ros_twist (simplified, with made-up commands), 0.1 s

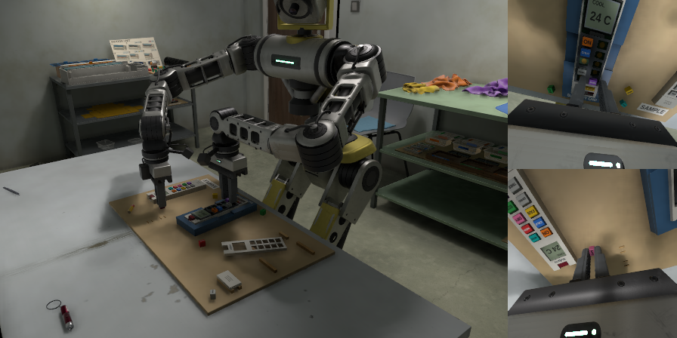R 479 -94 746, 0 0 -100, 21 98 0, 10. L 342 34 765, -1 0 -100, 4 -100 0, 24. Base. Camera 895 872 1250, -56 -74 -38, -79 61 -2

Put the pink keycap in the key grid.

right_twist: {linear: {x: 0.000, y: 0.000, z: 0.000}, angular: {x: 0.00, y: 0.00, z: 0.00}}
right_gripper: {position: 0.008}
left_twist: {linear: {x: 0.000, y: 0.000, z: 0.000}, angular: {x: 0.00, y: 0.00, z: 0.00}}
left_gripper: {position: 0.024}
cmd_vel: {linear: {x: 0.000, y: 0.000}, angular: {z: 0.00}}
